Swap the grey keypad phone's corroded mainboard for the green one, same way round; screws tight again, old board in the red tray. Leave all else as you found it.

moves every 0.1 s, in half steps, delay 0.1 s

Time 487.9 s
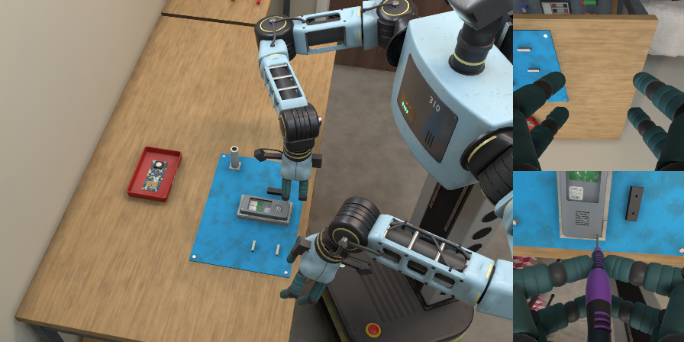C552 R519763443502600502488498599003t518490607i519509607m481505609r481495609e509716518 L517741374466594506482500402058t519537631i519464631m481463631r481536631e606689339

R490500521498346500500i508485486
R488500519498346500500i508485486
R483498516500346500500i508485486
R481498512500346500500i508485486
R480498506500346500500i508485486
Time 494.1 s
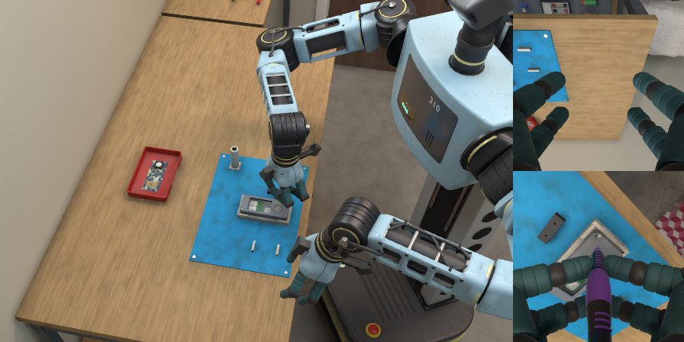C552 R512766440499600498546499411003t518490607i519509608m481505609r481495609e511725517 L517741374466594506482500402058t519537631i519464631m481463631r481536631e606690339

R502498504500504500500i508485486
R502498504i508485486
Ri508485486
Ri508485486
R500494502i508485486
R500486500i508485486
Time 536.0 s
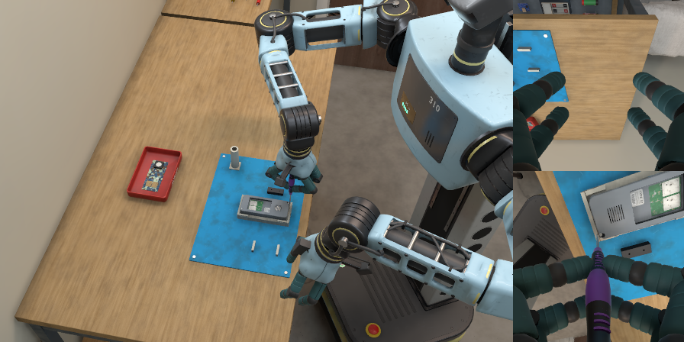C552 R519766446500600502411499545003t518490607i519509608m481505609r481495609e509716521 L517741374466594506482500402058t519537631i519464631m481463631r481536631e606690339

R498498504i508485486
R498500504i508485486
R498500504t500510492i508485486
Ri508485486
Ri508485486
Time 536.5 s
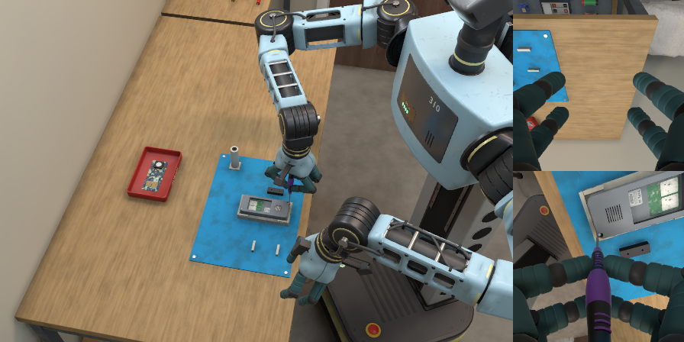C552 R519766446501600502411500545003t518490607i519509607m481505609r481495609e509716521 L517741374466594506482500402058t519537631i519464631m481463631r481536631e606690339

Ri508485486
Ri508485486
Ri508485486
Ri508485486
Ri508485486
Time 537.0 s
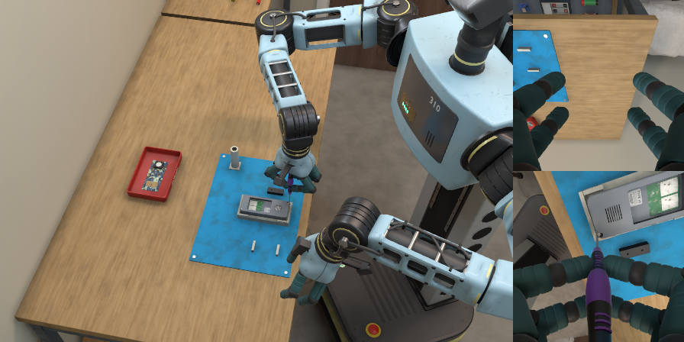C552 R519766446501600502411500545003t518490607i519509607m481505609r481495609e509716521 L517741374466594506482500402058t519537631i519464631m481463631r481536631e606690339

Ri508485486
Ri508485486
Ri508485486
Ri508485486
Ri508485486
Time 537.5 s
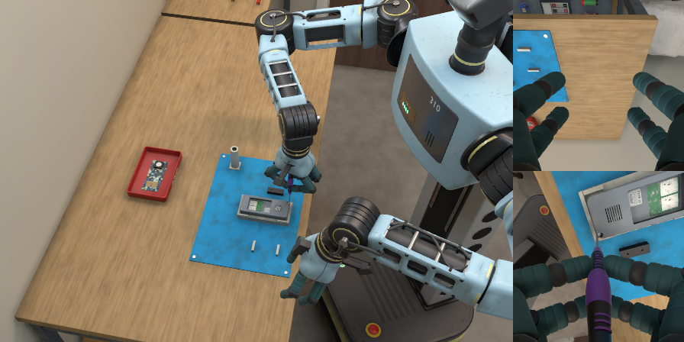C552 R519766446501600502411500545003t518490607i519509607m481505609r481495609e509716521 L517741374466594506482500402058t519537631i519464631m481463631r481536631e606690339

Ri508485486
Ri508485486
Ri508485486
Ri508485486
Ri508485486
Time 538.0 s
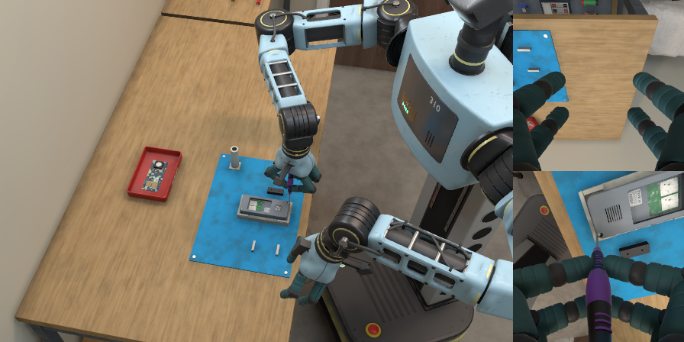C552 R519766446501600502411500545003t518490607i519509607m481505609r481495609e509716521 L517741374466594506482500402058t519537631i519464631m481463631r481536631e606690339

Ri508485486
Ri508485486
Ri508485486
Ri508485486
Ri508485486
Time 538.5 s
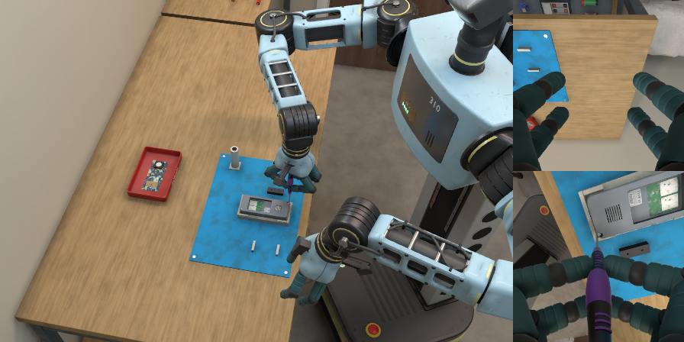C552 R519766446501600502411500545003t518490607i519509607m481505609r481495609e509716521 L517741374466594506482500402058t519537631i519464631m481463631r481536631e606690339

Ri508485486
R498500504i508485486
Ri508485486
Ri508485486
R496500504i508485486
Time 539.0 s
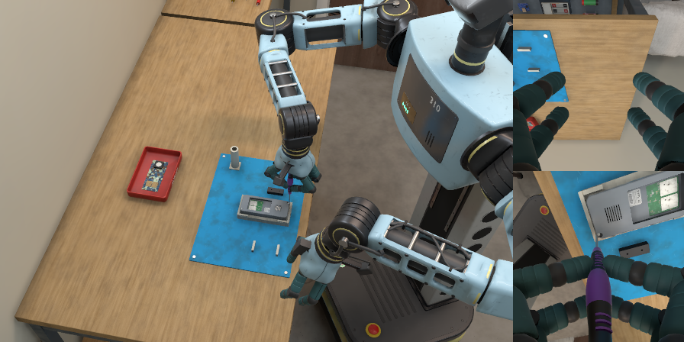C552 R518766447501600502411500545003t518490607i519509607m481505609r481495609e509716521 L517741374466594506482500402058t519537631i519464631m481463631r481536631e606690339

Ri508485486
Ri508485486
Ri508485486
Ri508485486
Ri508485486
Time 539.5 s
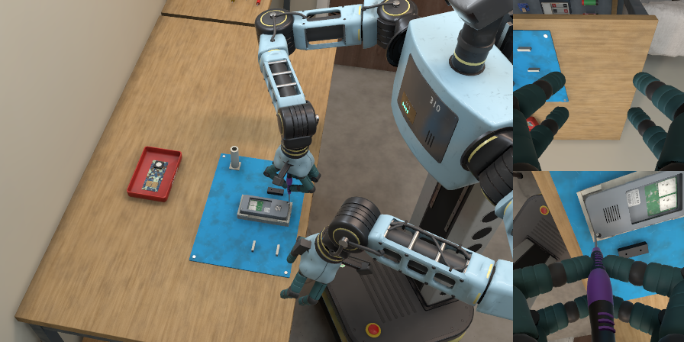C552 R518766447501600502411500545003t518490607i519509607m481505609r481495609e509716522 L517741374466594506482500402058t519537631i519464631m481463631r481536631e606690339

Ri508485486
Ri508485486
Ri508485486
Ri508485486
Ri508485486
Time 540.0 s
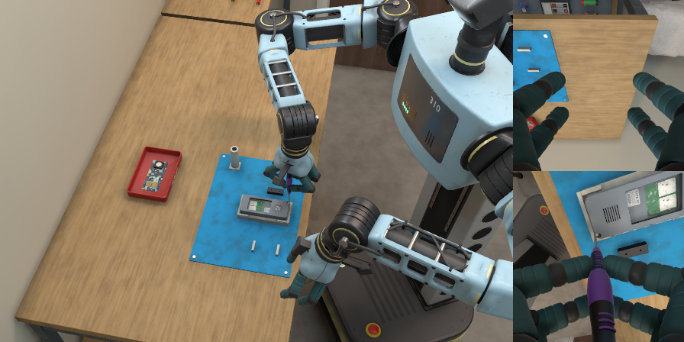C552 R518766447501600502411500545003t518490607i519509608m481505609r481495609e509716522 L517741374466594506482500402058t519537631i519464631m481463631r481536631e606690339

Ri508485486
Ri508485486
Ri508485486
Ri508485486
Ri508485486
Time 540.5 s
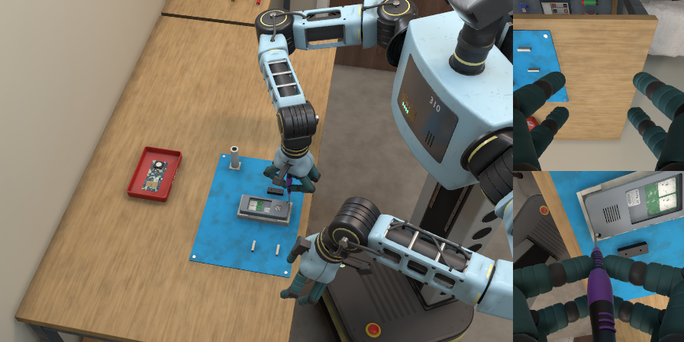C552 R518766447501600502411500545003t518490607i519509608m481505609r481495609e509716522 L517741374466594506482500402058t519537631i519464631m481463631r481536631e606690339

Ri508485486
R502500502i508485486
R504498502i508485486
R506498499i508485486
R506498499i508485486
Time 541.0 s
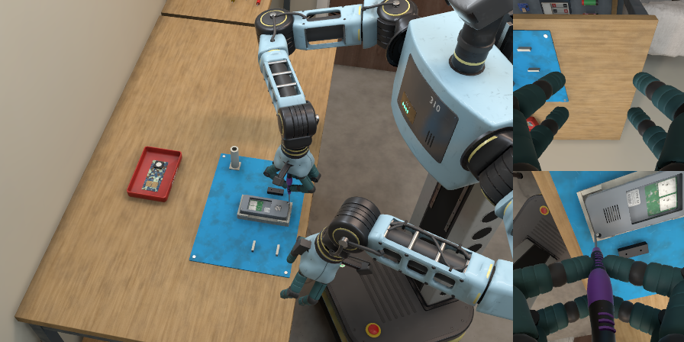C552 R518766447501600502411500545003t518490607i519509608m481505609r481495609e509716521 L517741374466594506482500402058t519537631i519464631m481463631r481536631e606690339

R506498499i508485486
R506496499i508485486
R504494500i508485486
R502492502500506500500i508485486
R500492502500518500500i508485486
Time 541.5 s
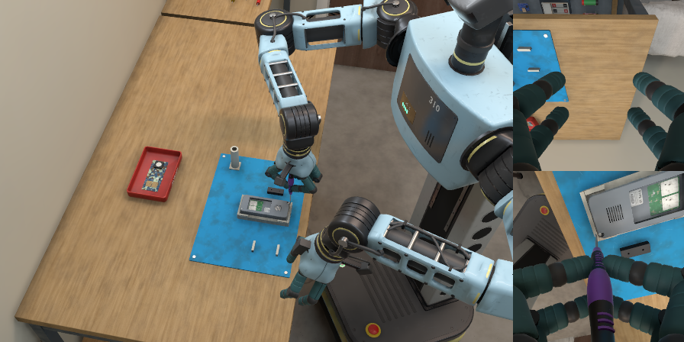C552 R519765446500600502411499545003t518490607i519509608m481505609r481495609e509716521 L517741374466594506482500402058t519537631i519464631m481463631r481536631e606690339

R498494500500536500500i508485486
R496496498500562500500i508485486
R496498496500588500500i508485486
R494498497500612500500i508485486
R493498495500628500500i508485486
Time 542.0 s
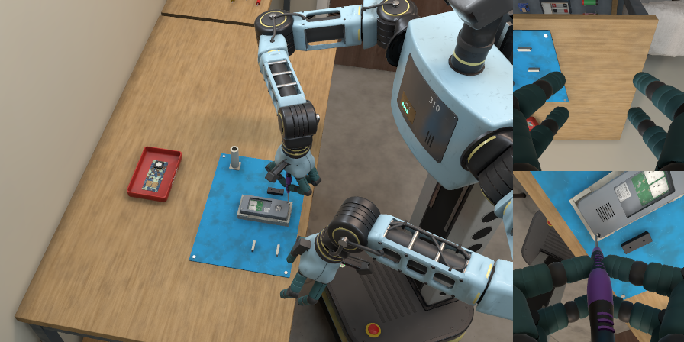C552 R518764445502600502433500574003t518490607i519509608m481505609r481495609e509716520 L517741374466594506482500402058t519537631i519464631m481463631r481536631e606690339

R491498495500636500500i508485486
R491498495500640500500i508485486
R491496495500642500500i508485486
R491496495500642500500i508485486
R493496495500642500500i508485486
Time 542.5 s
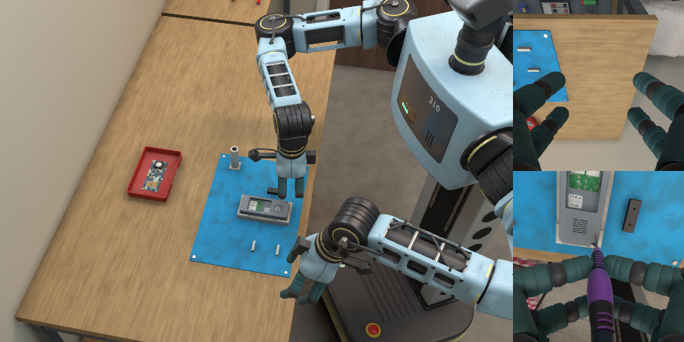C552 R516764444503600500522500598003t518490607i519509608m481505609r481495609e509718520 L517741374466594506482500402058t519537631i519464631m481463631r481536631e606690339

R493498495502642500500i508485486
R491498495500642500500i508485486
R491496495500642500500i508484486
R491496495500642500500i508484486
R493498495500642500500i508484486
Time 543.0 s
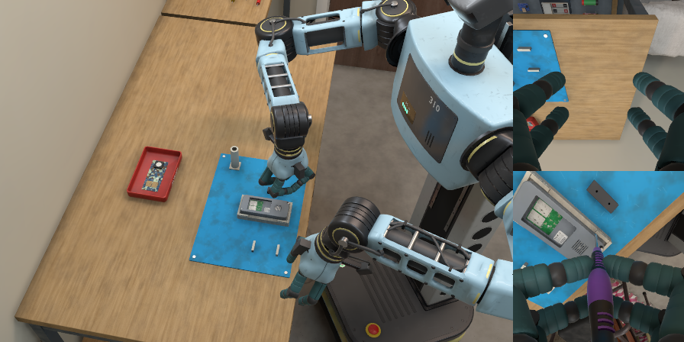C552 R514763442502600497593499536003t518490607i519509608m481505609r481495609e509720519 L517741374466594506482500402058t519537631i519464631m481463631r481536631e606690339

R493498493500642500500i508484485
R493498493500642500500i508484485
R491496495500636500500i508484485
R491498495500626500500i508484485
R494498497500604500500i508484485
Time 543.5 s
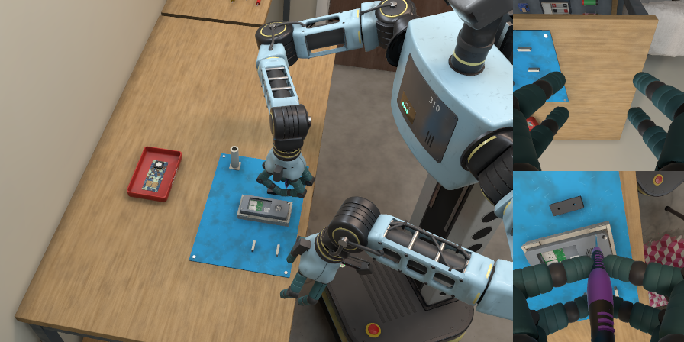C552 R513763441499600497582499443003t518490607i519509608m481505609r481495609e510722517 L517741374466594506482500402058t519537631i519464631m481463631r481536631e606690339

R498498498500580500500i508484485
R498498500500554500500i508484485
R500498500500534500500i508484485
R500498502498518500500i508484485
Ri508484485
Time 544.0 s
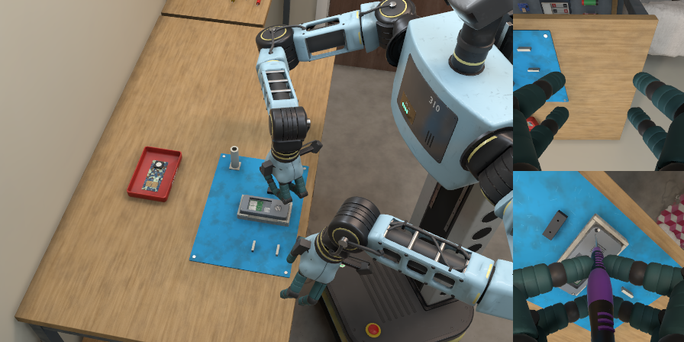C552 R512763440498600498547499412003t518490607i519509608m481505609r481495609e510723516 L517741374466594506482500402058t519537631i519464631m481463631r481536631e606690339

Ri508484485
R500500502500502500500i508484485
Ri508484485
Ri508484485
Ri508484485
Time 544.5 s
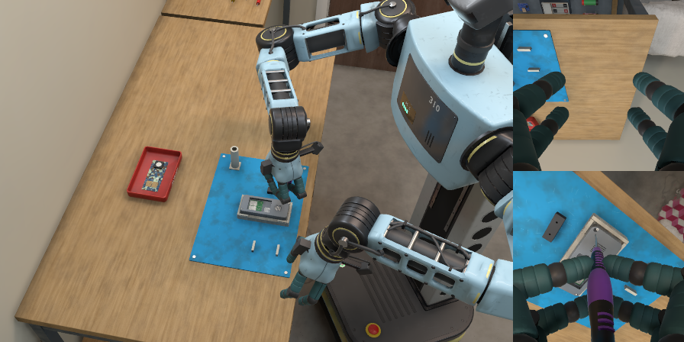C552 R512763440498600498544499410003t518490607i519509608m481505609r481495609e510723516 L517741374466594506482500402058t519537631i519464631m481463631r481536631e606690339

R504502504498500498500i508484485
R504506504496500496500i508484485
R504510504i508484485
R504510502496500498500i508484485
R502508502i508484485
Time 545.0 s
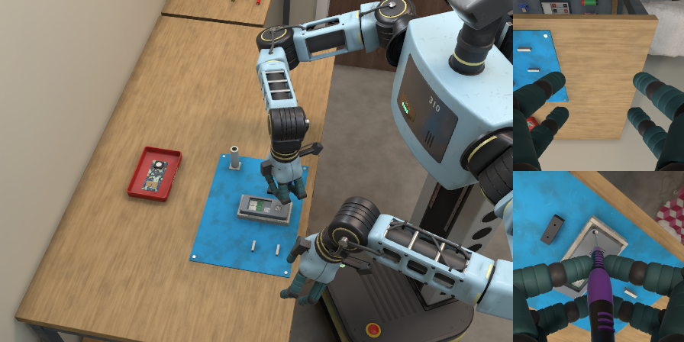C552 R512764440500600496544496410003t518490607i519509608m481505609r481495609e510724517 L517741374466594506482500402058t519537631i519464631m481463631r481536631e606690339

R502506502i508484485
Ri508484485
R502504502i508484485
R502504502i508484485
R502504502i508484485
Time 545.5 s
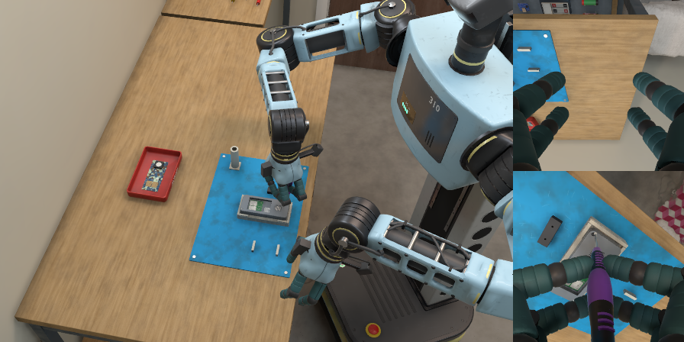C552 R512765440500600495544496410003t518490607i519509608m481505609r481495609e511725518 L517741374466594506482500402058t519537631i519464631m481463631r481536631e606690339

R502504502i508484485
Ri508484485
Ri508484485
Rt500509493i508484485
Ri508484485
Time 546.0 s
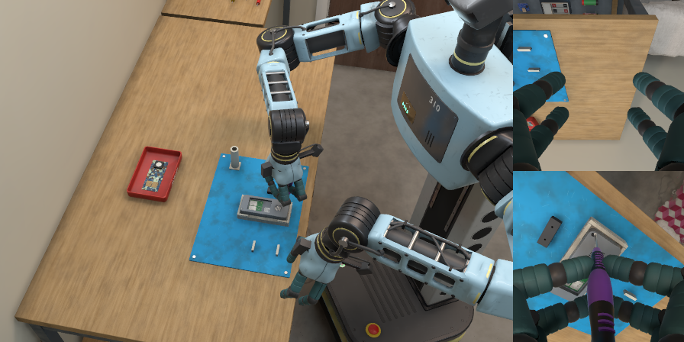C552 R512765440500600495544496410003t518490607i519509608m481505609r481495609e511725518 L517741374466594506482500402058t519537631i519464631m481463631r481536631e606690339

Ri508484485
Ri508484485
R500498504i508484485
R500496504i508484485
Ri508484485
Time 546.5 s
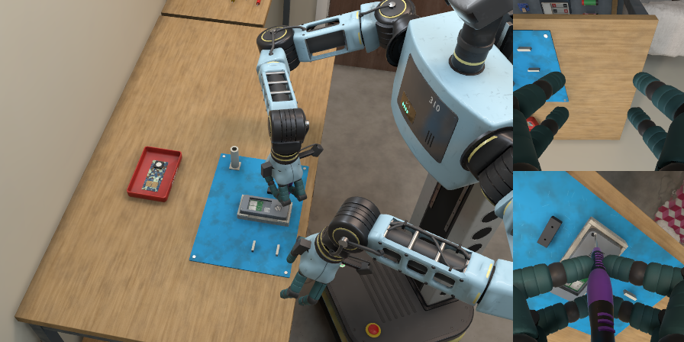C552 R512765440500600495544496410003t518490607i519509608m481505609r481495609e511725518 L517741374466594506482500402058t519537631i519464631m481463631r481536631e606690339

Ri508484485
R502500502i508484485
R502504502i508484485
Ri508484485
R502504502i508484485
Ri508484485
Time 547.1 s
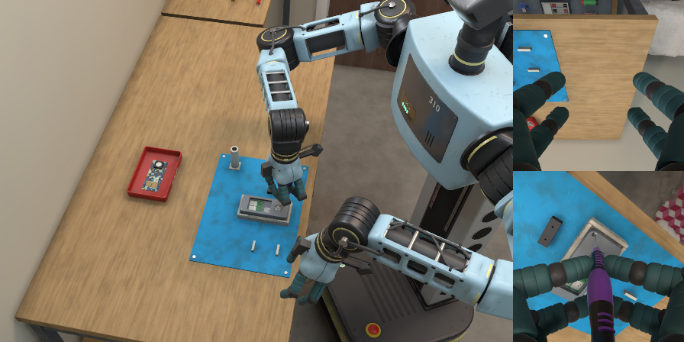C552 R512765440500600495544496410003t518490607i519509608m481505609r481495609e511725518 L517740374466594506482500402058t519537631i519464631m481463631r481536631e606690339

R500504502i508484485
Ri508484485
Ri508484485
Ri508484485
R502504502500498500500i508484485
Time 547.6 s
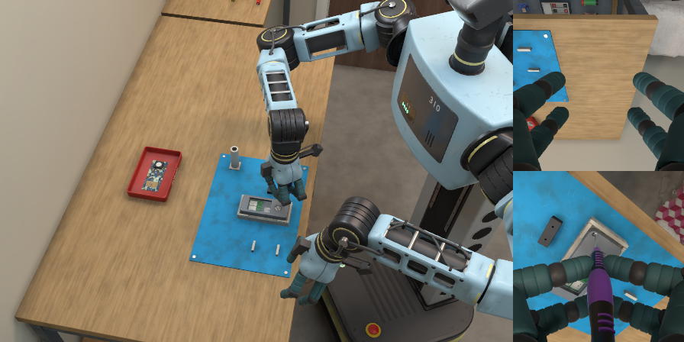C552 R512765440500600495544496410003t518490607i519509608m481505609r481495609e511725518 L517741374466594506482500402058t519537631i519464631m481463631r481536631e606690339

R504504500500474500500i508484485
R508504495500438500500i508484485
R511504491500406500500i508484485
R515504491498388500500i508484485
R517504490498382500500i508484485
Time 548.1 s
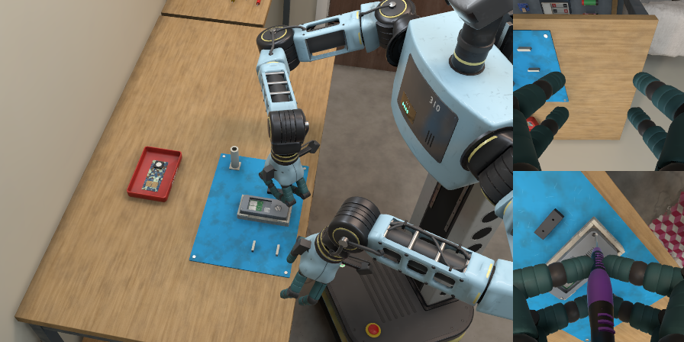C552 R513765439501600496571496430003t518490607i519509608m481505609r481495609e510724516 L517741374466594506482500402058t519537631i519464631m481463631r481536631e606690339

R518504494498382500500i508484485
R520504498500382500500i508484485
R520504500500380500500i508484485
R520504502500380500500i508484485
R519504506498380500500i508484485
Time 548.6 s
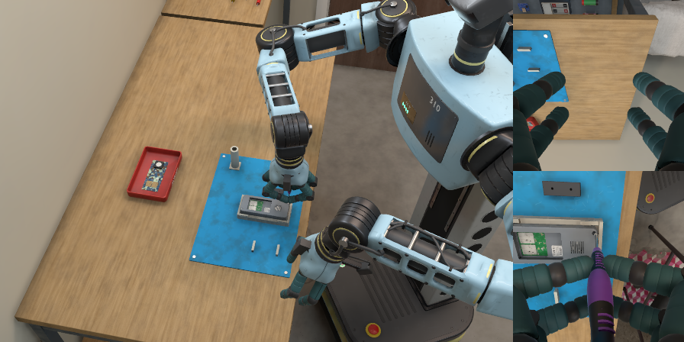C552 R517765438504600498600496503003t518490607i519509608m481505609r481495609e510721514 L517741374466594506482500402058t519537631i519464631m481463631r481536631e606690339

R519502510498380500500i508484485
R517502513498380500500i508484485
R515504515500380500500i508484485
R514504517500380500500i508484485
R512504519500380500500i508484485
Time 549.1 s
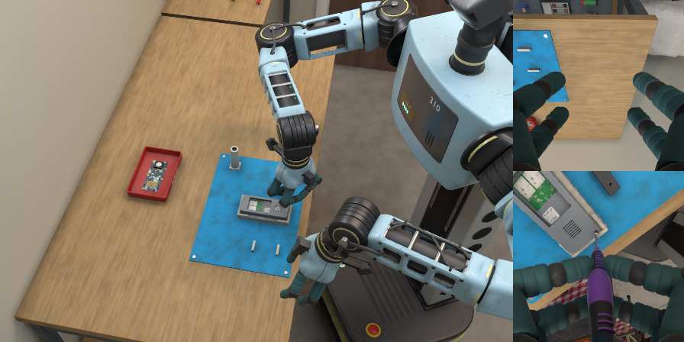C552 R520765439504600501565496576003t518490607i519509608m481505609r481495609e509719514 L517741374466594506482500402058t519537631i519464631m481463631r481536631e606690339

R508502521500380498500i508484485
R504504522500382498500i508484485
R502502522500382498500i508484485
R498504522500382500500t499509494i508484485
R496504520500380500500i508484485
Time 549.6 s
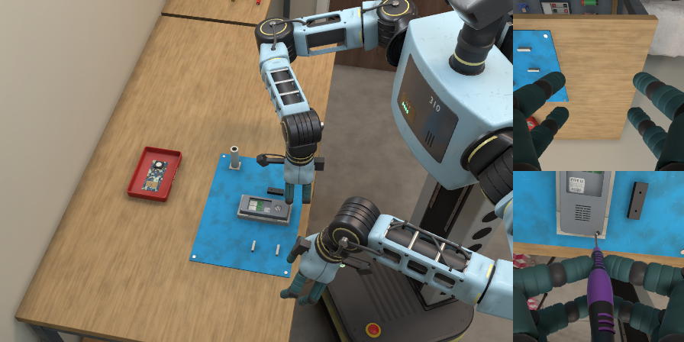C552 R521765443502600504489496599003t518490607i519509608m481505609r481495609e509717517 L517741374466594506482500402058t519537631i519464631m481463631r481536631e606690339

R494504519500380500500i508484485
R490502519502380500500t500509493i508484484
R487502517502380500500i508484485
R485502513502380500500i508484485
R485504511500380498500i508484484
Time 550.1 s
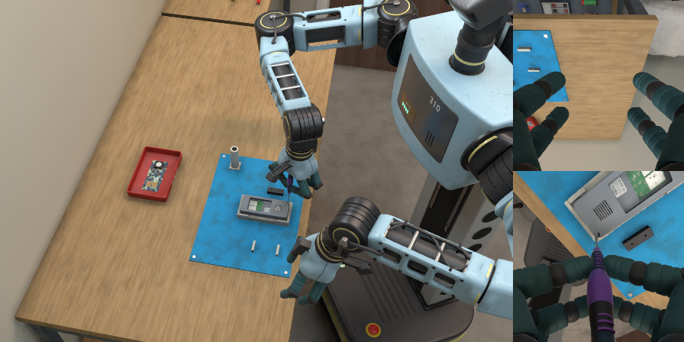C552 R519765446497600504419496559003t518490607i519509608m481505609r481495609e508715520 L517741374466594506482500402058t519537631i519464631m481463631r481536631e606690339

R483504508500382498500i508484484
R482504506500382500500i508484485
R482502502502380500500i508484485
R482502500502380500500i508484485
R482504496500380500500i508484485
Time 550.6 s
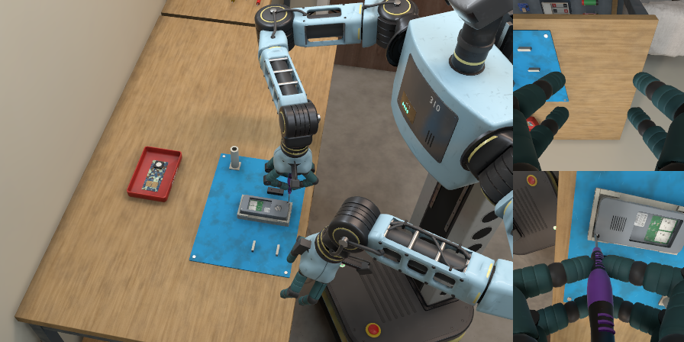C552 R515765447495600501402496481003t518490607i519509608m481505609r481495609e508713522 L517741374466594506482500402058t519537631i519464631m481463631r481536631e606690339

R483504493500380500500i508484485
R487504491500380500500i508484485
R489502489500380502500i508484485
R491502487500382502500i508484485
R495502488500408500500i508484485
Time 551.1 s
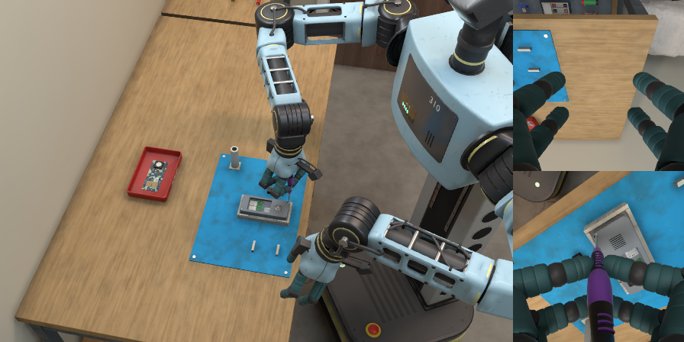C552 R512765445496600497447496415003t518490607i519509608m481505609r481495609e508712522 L517741374466594506482500402058t519537631i519464631m481463631r481536631e606690339

R497504492500442500500i508484485
R500504498i508484485
Ri508484485
Ri508484485
Ri508484485
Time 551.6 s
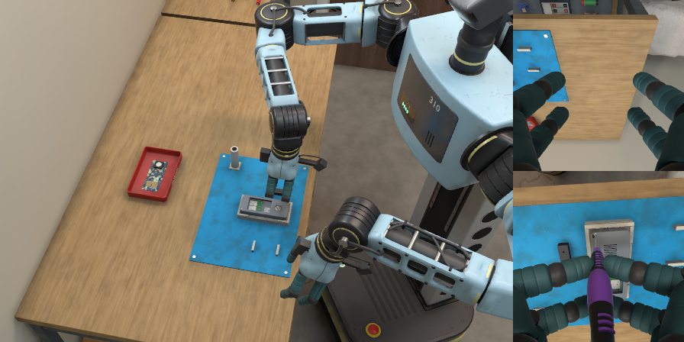C552 R512765443497600496478496403003t518490607i519509608m481505609r481495609e508711522 L517741374466594506482500402058t519537631i519464631m481463631r481536631e606690339

Ri508484485
Ri508484485
Ri508484485
Ri508484485
Ri508484485
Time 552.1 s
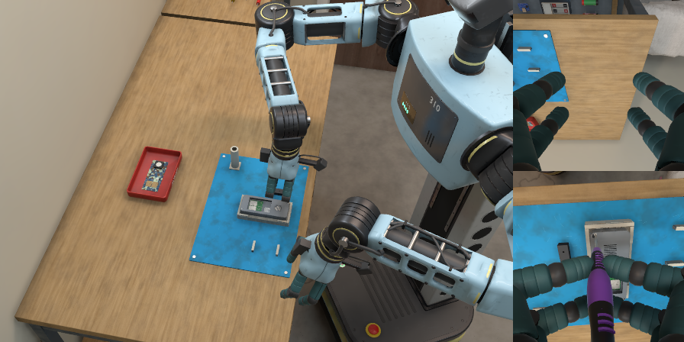C552 R512765443497600496478496403003t518490607i519509608m481505609r481495609e508711522 L517741374466594506482500402058t519537631i519464631m481463631r481536631e606690339

Ri508484485
Ri508484485
Ri508484485
Ri508484485
Ri508484485
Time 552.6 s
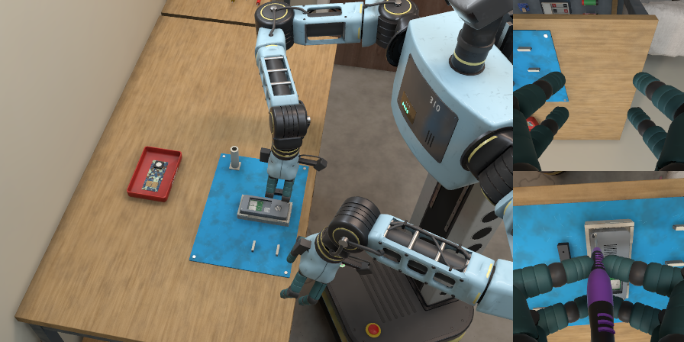C552 R512765443497600496478496403003t518490607i519509608m481505609r481495609e508711522 L517741374466594506482500402058t519537631i519464631m481463631r481536631e606690339

Ri508484485
Ri508484485
Ri508484485
Ri508484484
R500502502i508484484
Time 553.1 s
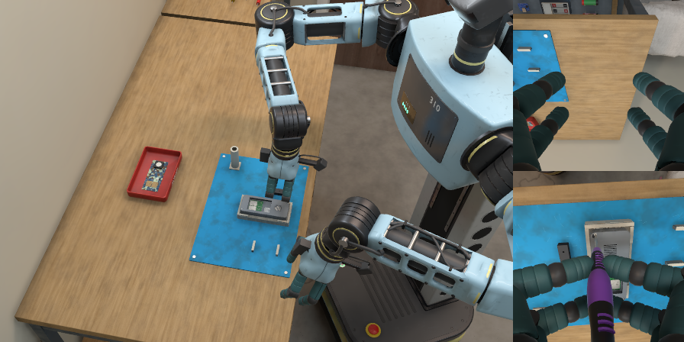C552 R512765443497600496478496403003t518490607i519509608m481505609r481495609e508711522 L517741374466594506482500402058t519537631i519464631m481463631r481536631e606690339

R500500502i508484484
Ri508484485
R500498504i508484485
Ri508484484
Ri507484484
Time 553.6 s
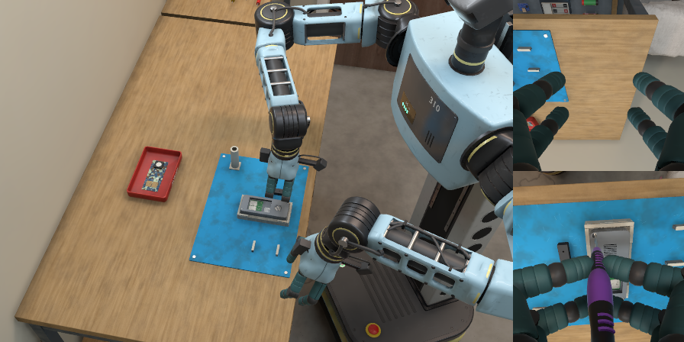C552 R512765443497600496478496403003t518490607i519509608m481505609r481495609e508711522 L517741374466594506482500402058t519537631i519464631m481463631r481536631e606690339

R502498502i507484484
R502496502i507484484
Ri507484484
R502496502i507484484
R502496502i507484484
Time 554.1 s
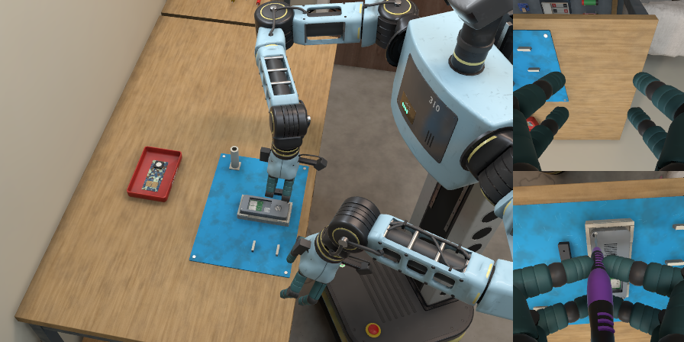C552 R512765443497600496478496403003t518490607i519509608m481505609r481495609e508711522 L517741374466594506482500402058t519537631i519464631m481463631r481536631e606690339

Ri507484484
R500496502i507484484
Ri507484484
Ri507484484
Ri507484484
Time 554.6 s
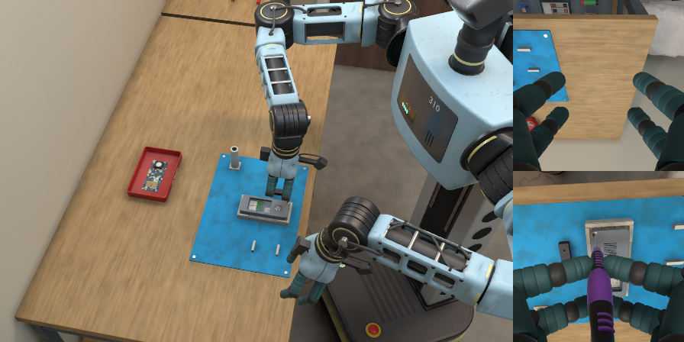C552 R512764443497600496478496403003t518490607i519509608m481505609r481495609e508711522 L517741374466594506482500402058t519537631i519464631m481463631r481536631e606690339

Ri507484484
Ri507484484
R490494501500504500500i507484484
R474488498500508500500i507484484
R444486497500516500500i507484484
R415492494500524500500i507484484
R395498491500528500500i507484484
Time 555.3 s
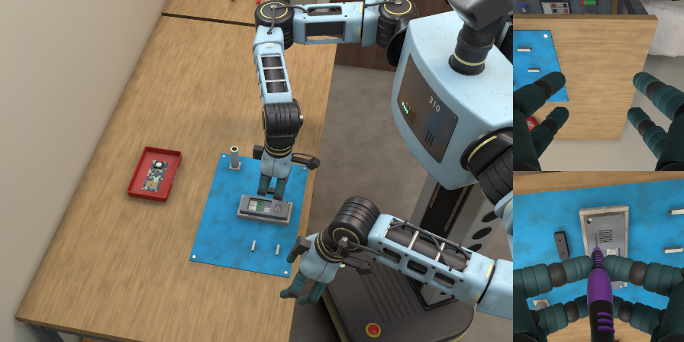C552 R504763442497600497471496404003t518490607i519509608m481505609r481495609e508710521 L517741374466594506482500402058t519537631i519464631m481463631r481536631e606690339

R389500490500530502500i507484484
R403500493500528502500t500509494i507484484
R423500495498522502500i507484484
R452500498498514502500i507484484
Ri507484484
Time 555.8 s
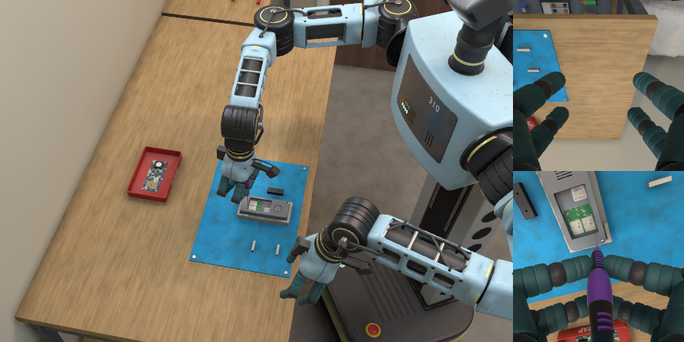C552 R486763440497600498455497411003t518490607i519509608m481505609r481495609e508710516 L517741374466594506482500402058t519537631i519464631m481463631r481536631e606690339

R492498501i507484484
Ri508484484
Ri508484484
Ri508484484
R500500502i508484484
R500506502i508484484
R500510504i508484484
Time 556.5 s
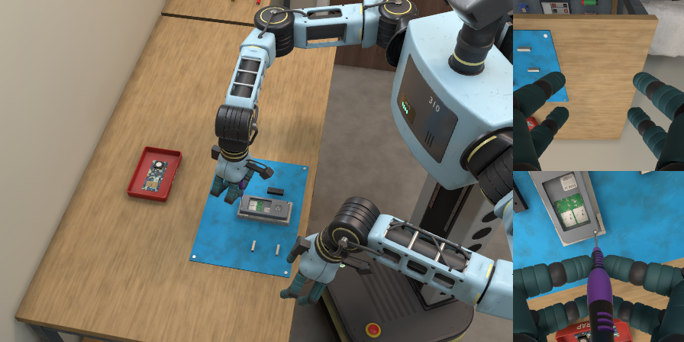C552 R484763440496600497454496411003t518490607i519509608m481505609r481495609e508710516 L517741374466594506482500402058t519537631i519464631m481463631r481536631e606690339

R502510504i508484484
R502508504500502502500i508484484
R502506502i508484484
R502506502i508484484
R502504502500500500500i508484484
